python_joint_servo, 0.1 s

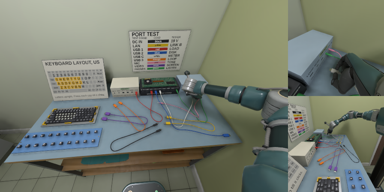R joints 94 55 -116 89 -132 76 -34, 627 -396 51, 41 0 -91, 0 -100 0, 2, tips 18 34 106, 18 57 109, 6 45 64, -11 43 58, -22 42 52. Torso joints 660. Base. Head -4 45. Camera 135 -10 564, 70 -5 -71, -7 -100 0
arm.servo_j([1.644, 0.957, -2.027, 1.551, -2.300, 1.330, -0.597])
arm.gripper.move(0.002)
arm.move_thumb(0.018, 0.034, 0.106)
arm.move_index(0.018, 0.057, 0.109)
arm.move_middle(0.006, 0.045, 0.064)
arm.move_ring(-0.011, 0.043, 0.058)
arm.move_little(-0.022, 0.042, 0.052)
torso.move(0.660)
base.move(0.000, 0.000, 0.000)
head.move(-0.070, 0.786)

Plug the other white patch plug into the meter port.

arm.servo_j([1.637, 0.941, -2.019, 1.517, -2.284, 1.321, -0.604])
arm.gripper.move(0.000)
arm.move_thumb(0.018, 0.038, 0.104)
arm.move_index(0.019, 0.052, 0.106)
arm.move_little(-0.021, 0.042, 0.052)
